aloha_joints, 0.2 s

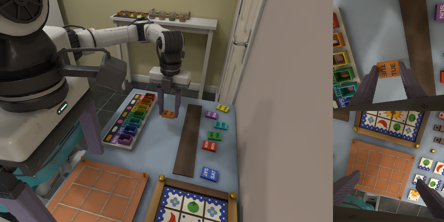R joints 122 52 -83 119 -55 108 -107, 318 -208 224, 0 0 -100, 0 -100 0, 128. L joints 90 48 -80 113 -87 98 -33, 417 196 61, 1 -1 -100, 99 -15 1, 47. Torso joints 243. Base. Camera 474 -357 504, -9 78 -62, 99 14 3
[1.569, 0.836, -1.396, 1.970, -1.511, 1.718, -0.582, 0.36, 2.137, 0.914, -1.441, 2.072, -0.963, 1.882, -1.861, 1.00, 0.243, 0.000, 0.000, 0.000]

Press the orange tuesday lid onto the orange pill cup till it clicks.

[1.559, 0.992, -1.373, 2.121, -1.477, 1.731, -0.566, 0.30, 2.138, 0.913, -1.442, 2.073, -0.963, 1.882, -1.860, 1.00, 0.243, 0.000, 0.000, 0.000]
